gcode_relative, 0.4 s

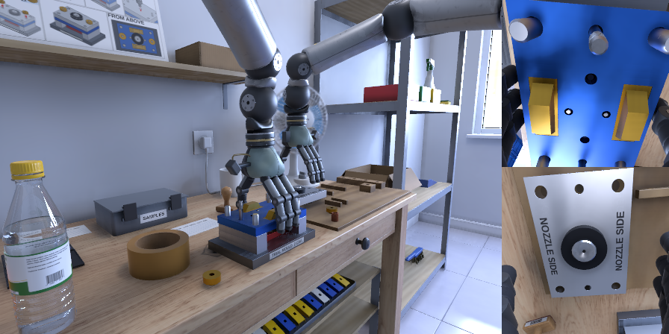R 620 -215 860, 0 0 -100, -100 4 0, 126, tips 0 -76 145, 23 74 146, 0 74 147, -23 74 146. L 510 57 822, -2 -2 -100, 100 -1 -2, 115, tips 0 68 145, 23 -65 147, 0 -65 147, -23 -65 147. Base. Camera 116 492 1017, 69 -70 -15, -71 -70 -2

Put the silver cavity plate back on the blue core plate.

T1 G91 G1 X0.0 Y-0.2 Z-9.2 A0.0 B0.0 C0.0 S123.5
T1 M100 (thumb) 0.0 5.0 0.2
T1 M100 (index) 0.0 -6.9 0.0
T1 M100 (middle) 0.0 -5.0 0.0
T1 M100 (ring) 0.0 -6.1 0.2
T2 G91 G1 X0.0 Y0.0 Z0.0 A0.0 B0.0 C0.0 S118.3
T2 M100 (thumb) 0.0 -2.4 0.0
